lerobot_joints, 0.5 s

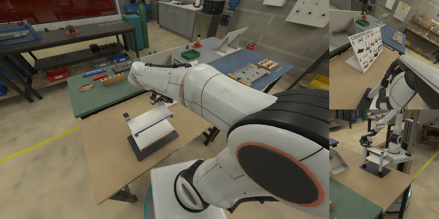R joints -24 -9 122 -60 76 89, 510 65 257, 14 11 -98, 39 -92 -5, 21, tips 24 37 155, 24 97 157, 9 61 101, -14 59 86, -31 55 79. Torso joints 493. Base. Head -11 49. Camera 17 141 756, 64 -13 -76, -20 -98 0
{"j1.pos": -23.7, "j2.pos": -9.4, "j3.pos": 121.9, "j4.pos": -60.0, "j5.pos": 76.1, "j6.pos": 89.0, "grip.pos": 15, "thumb_x.pos": 23.9, "thumb_y.pos": 37.2, "thumb_z.pos": 154.6, "index_x.pos": 23.8, "index_y.pos": 97.0, "index_z.pos": 156.7, "middle_x.pos": 9.1, "middle_y.pos": 61.1, "middle_z.pos": 101.2, "ring_x.pos": -14.4, "ring_y.pos": 58.6, "ring_z.pos": 86.2, "little_x.pos": -30.6, "little_y.pos": 55.4, "little_z.pos": 78.9, "t1.pos": 492.7, "forward.pos": 0.0, "left.pos": 0.0, "turn_left.pos": 0.0, "pan.pos": -11.4, "tilt.pos": 49.3}

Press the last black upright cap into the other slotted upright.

{"j1.pos": -30.1, "j2.pos": -9.0, "j3.pos": 119.3, "j4.pos": -72.4, "j5.pos": 88.2, "j6.pos": 89.4, "grip.pos": 15, "thumb_x.pos": 23.7, "thumb_y.pos": 37.5, "thumb_z.pos": 154.6, "index_x.pos": 23.9, "index_y.pos": 95.6, "index_z.pos": 156.7, "middle_x.pos": 9.1, "middle_y.pos": 61.7, "middle_z.pos": 104.6, "ring_x.pos": -14.4, "ring_y.pos": 57.0, "ring_z.pos": 93.1, "little_x.pos": -30.2, "little_y.pos": 55.8, "little_z.pos": 84.3, "t1.pos": 492.8, "forward.pos": -0.2, "left.pos": 0.1, "turn_left.pos": 0.0, "pan.pos": -11.4, "tilt.pos": 49.3}
